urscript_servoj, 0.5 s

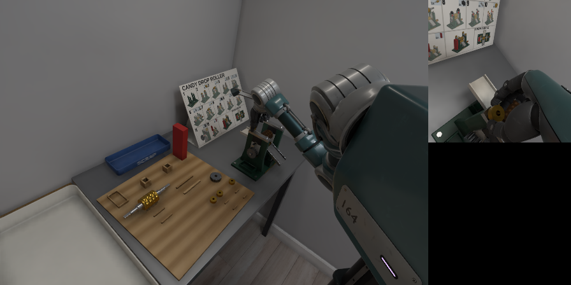R joints -33 14 75 119 7 -96 55, 27 -609 202, 0 0 -100, -43 -90 0, 20, tips 15 29 125, 24 64 126, 6 65 126, -10 40 66, -21 39 59. Torso joints 845. Base. Camera 351 146 703, -18 -78 -60, -98 14 11
servoj([-0.5823, 0.2444, 1.3109, 2.0776, 0.1301, -1.6826, 0.9516])
rq_move(202)
set_thumb([0.015, 0.029, 0.125])
set_index([0.024, 0.064, 0.126])
set_middle([0.006, 0.065, 0.126])
set_ring([-0.010, 0.040, 0.066])
set_little([-0.021, 0.039, 0.059])
set_torso([0.845])
set_base([0.000, 0.000, 0.0000])

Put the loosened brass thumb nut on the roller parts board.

servoj([-0.8900, 0.1892, 1.3978, 1.9864, 0.8626, -1.1623, 0.1293])
rq_move(247)
set_thumb([0.016, 0.042, 0.121])
set_index([0.023, 0.059, 0.124])
set_middle([0.006, 0.057, 0.123])
set_ring([-0.010, 0.040, 0.061])
set_little([-0.021, 0.039, 0.056])
set_base([0.000, 0.000, 0.0004])
